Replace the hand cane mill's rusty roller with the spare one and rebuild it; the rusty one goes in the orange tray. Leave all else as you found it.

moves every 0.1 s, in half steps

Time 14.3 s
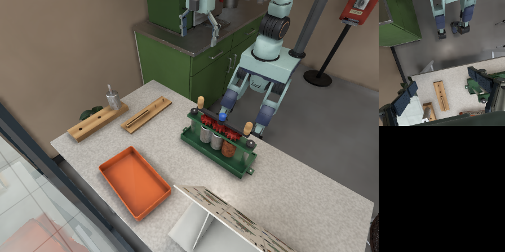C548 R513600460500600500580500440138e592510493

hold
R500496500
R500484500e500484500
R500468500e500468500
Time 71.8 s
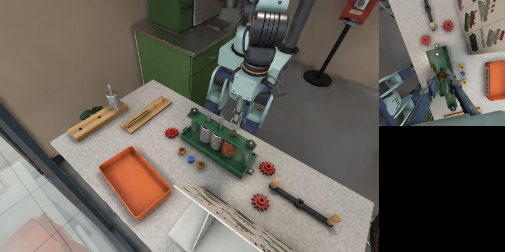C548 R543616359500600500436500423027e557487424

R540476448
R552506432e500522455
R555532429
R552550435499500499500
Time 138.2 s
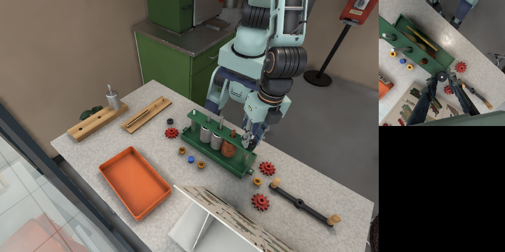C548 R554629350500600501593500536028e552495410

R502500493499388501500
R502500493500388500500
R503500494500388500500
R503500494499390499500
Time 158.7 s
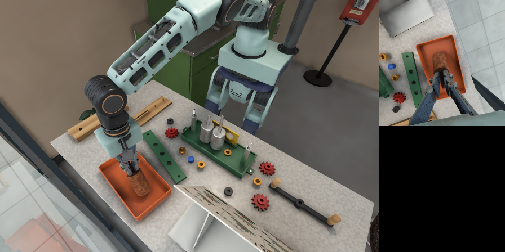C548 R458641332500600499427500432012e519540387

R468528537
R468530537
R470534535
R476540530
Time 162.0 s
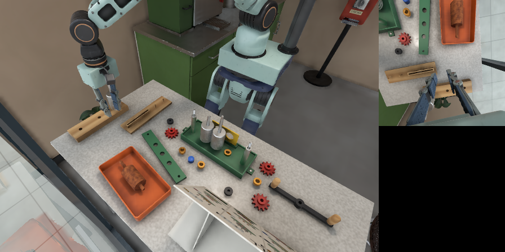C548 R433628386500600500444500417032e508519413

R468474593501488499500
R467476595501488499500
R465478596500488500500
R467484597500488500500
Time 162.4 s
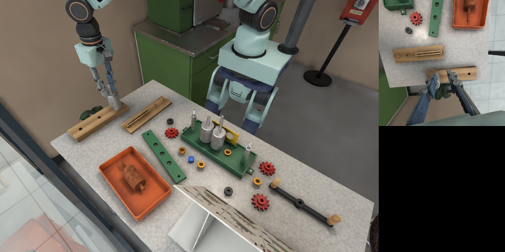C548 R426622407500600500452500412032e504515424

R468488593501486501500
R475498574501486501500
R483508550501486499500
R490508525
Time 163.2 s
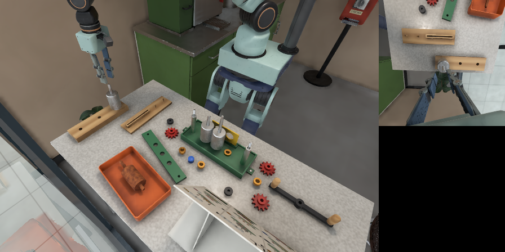C548 R420622424500600500463500407032e500516432

hold
hold
R500502500
hold
R499502499
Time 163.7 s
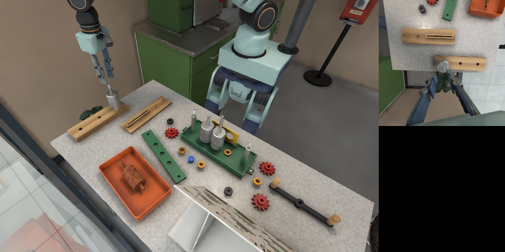C548 R420622424500600500463500407032e500516432

hold
hold
hold
R503506492500504500500
R506514486499508501500
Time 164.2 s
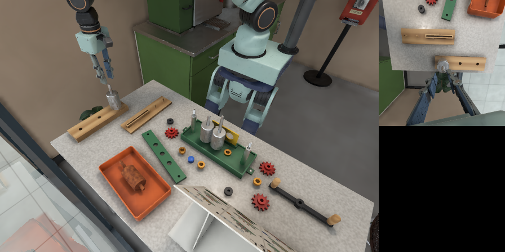C548 R420623423500600500461500408032e500516431

R503532489
R500546497500502500500
R500554500
R500550500
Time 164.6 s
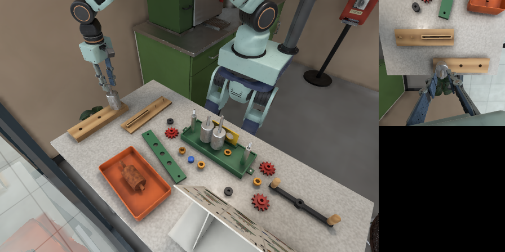C548 R421630422500600500459500409032e498520430

R500534500
R500516500
R499504501
hold
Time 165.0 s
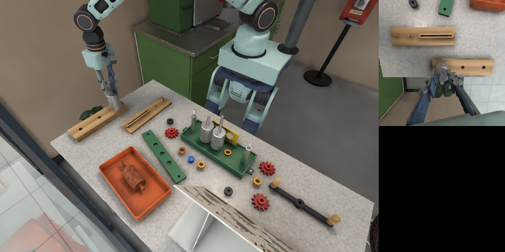C548 R421637422500600500459500409032e496522430

R500500500500500500468
hold
hold
hold
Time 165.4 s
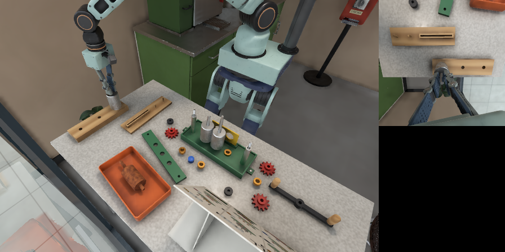C548 R421637422500600500459500409014e496522430

hold
hold
hold
hold
R500472500
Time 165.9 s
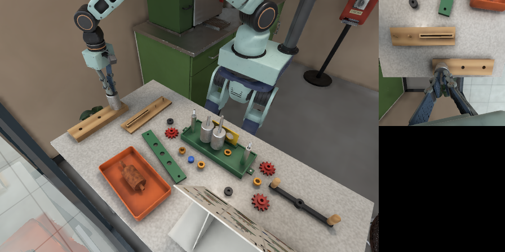C548 R421637422500600500459500409011e496522430

R501444499
R515426492499504501500
R536422483499506501500
R557424470500506500500
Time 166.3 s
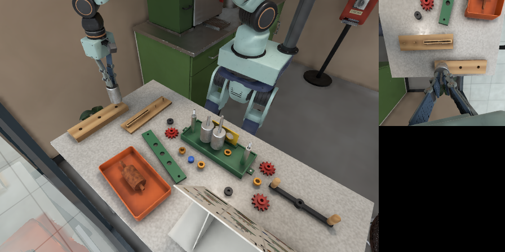C548 R426623419500600500456500410011e502514430

R570422461500506500500
R581424459500506500500
R583426460
R584430459499504499500
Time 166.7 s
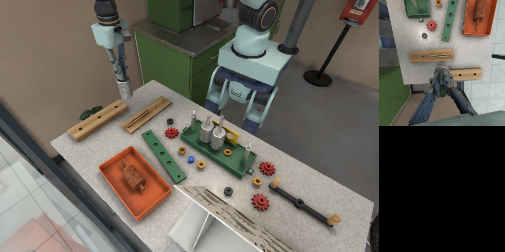C548 R441610412499600500453500412011e518501428

R583434458499506499500
R584434456
R584436456500504500500
R587438456499504499500
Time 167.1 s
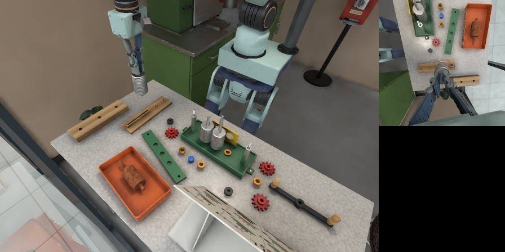C548 R461596401499600500450500414011e535491431

R587442456499504499500
R590444454499504499500
R590446454500504500500
R590448454500504500500
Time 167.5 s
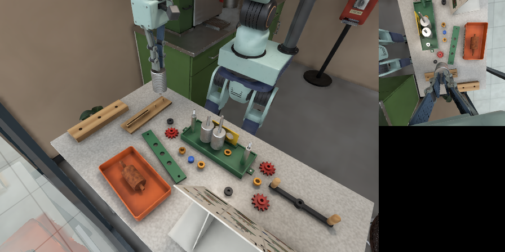C548 R481585391499600501447500415011e548485437

R592452452499504499500
R593458454499504499500
R595460453499504499500
R596466451499504499500
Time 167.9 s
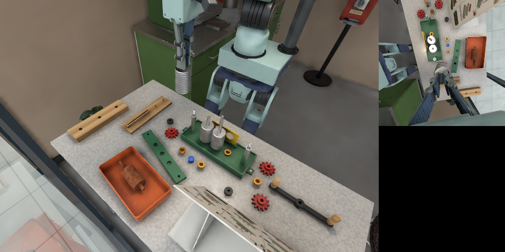C548 R501578381500600500444500417011e557482443

R598474450499504499500
R598484450500506500500
R598494450500506500500
R596510451499504499500
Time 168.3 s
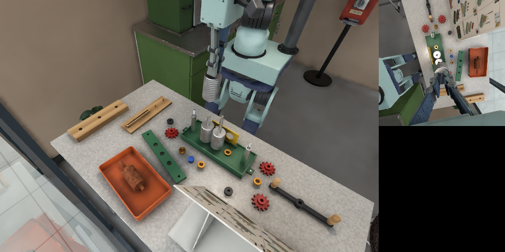C548 R520576371499600501441500419011e561481445

R590528454499504499500
R578550462499506499500
R567570467499506499500
R548584476
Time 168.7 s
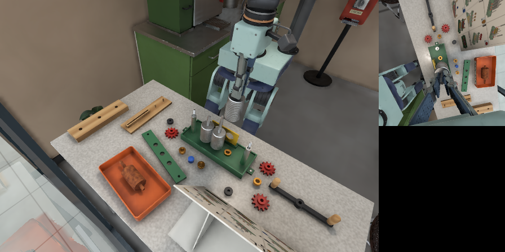C548 R538588362500600500438499421011e562482440

R533592483501504499500
R519594491501504499500
R509590495
R501580499
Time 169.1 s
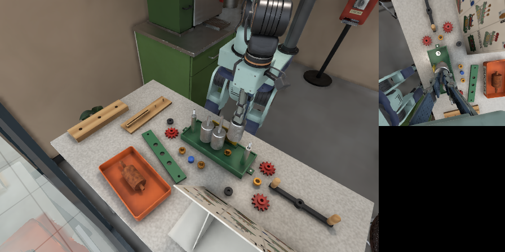C548 R543613359500600500436500423011e560486427

R499570501
R498560504
R499548501
R499524501500502500500
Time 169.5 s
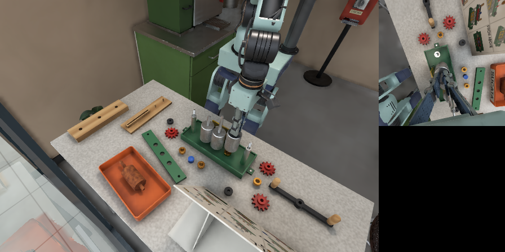C548 R543626359500600500437500423011e558490417

R499502501
hold
hold
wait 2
R501490501
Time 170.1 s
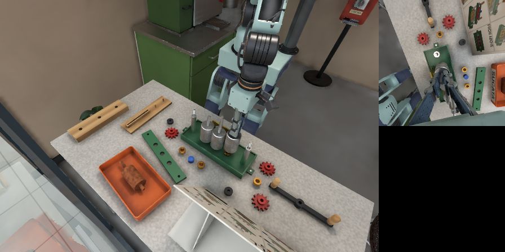C548 R543627359500600500436500423011e558491416

hold
hold
hold
R497494506
R492496510500498500500
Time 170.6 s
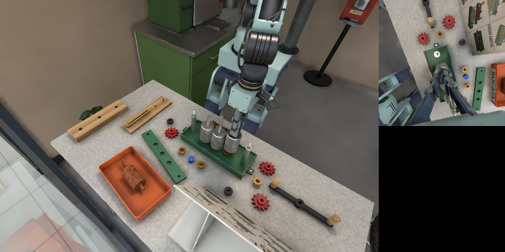C548 R543627360500600500436500423011e558491417

R493508507
R497516503
R501512501
hold
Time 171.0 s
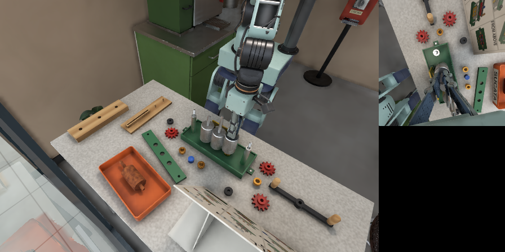C548 R542630361500600500437500423011e557492414

hold
hold
R500508500
R500522500
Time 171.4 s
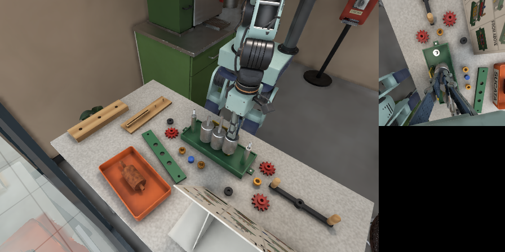C548 R542632361500600500437500423011e557492414

R500516500
R500500500
R500492503
hold
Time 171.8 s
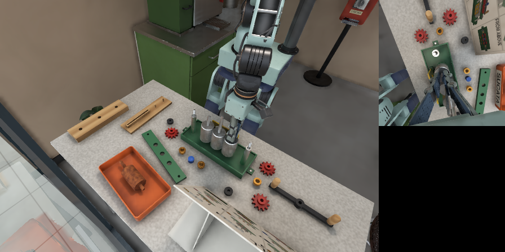C548 R542635360500600500437500423011e556494411

R500500500500500500521
hold
R500500503
hold
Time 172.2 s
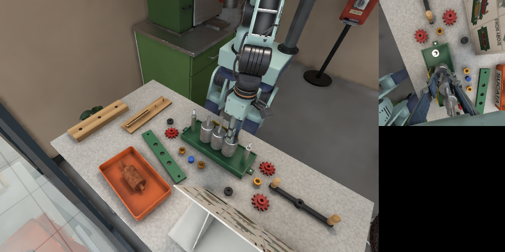C548 R542635360500600500436500423028e556494411

R500498503
R500480500
R500458500
R501442501
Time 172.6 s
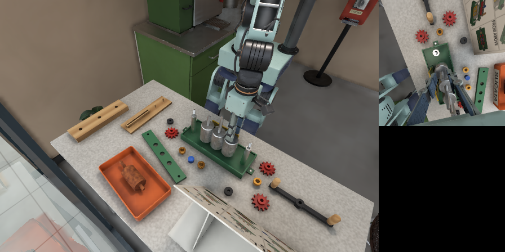C548 R542630361500600500437500423032e557492415

R499434501500500500528
R492420500500504500500
R479416500500506500500
R450432502501508501500
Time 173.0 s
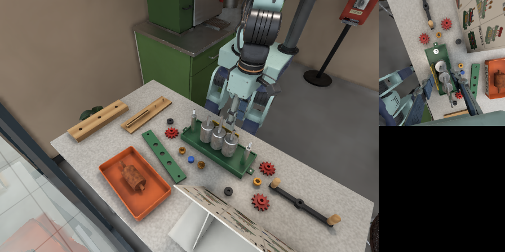C548 R540614361500600499435499424057e559487426

R423458502503510500500
R408494499501512499500
R402522499500512500500
R404540501500508500500
